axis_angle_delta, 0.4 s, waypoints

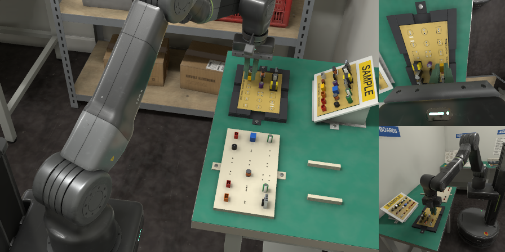R 395 561 47, 0 -1 -100, -100 4 0, 9. Base. Camera 374 -618 960, -9 72 -69, 99 14 1

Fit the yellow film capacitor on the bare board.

position: 0.1 0.0 -0.4; rotation: 0.96 -0.26 0.09 0.3; gripper: 0.6
base: 0.0 0.0 0.0
